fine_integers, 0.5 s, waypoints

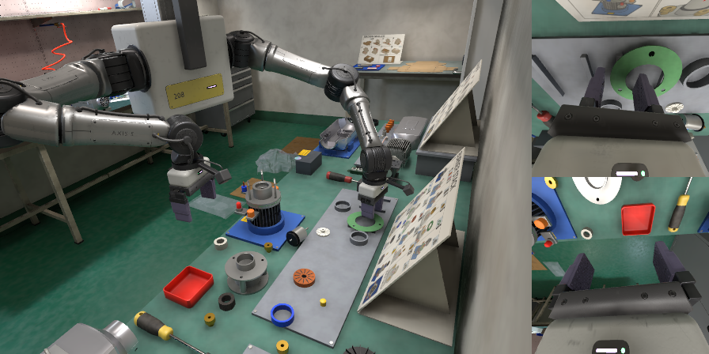R 401 -250 233, 0 0 -100, 38 -93 0, 94. L 577 252 33, -1 0 -100, 7 -100 0, 45. Base. Camera 1029 -589 637, -66 60 -45, 70 71 -8
40084,-24985,23275,30795,6078,-65,9398,57687,25190,3333,31386,1038,-90,4539,0,0,0

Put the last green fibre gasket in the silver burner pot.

40086,-24971,23286,30800,6077,-63,9398,57634,25234,2072,31391,1035,-69,4539,-2,9,4
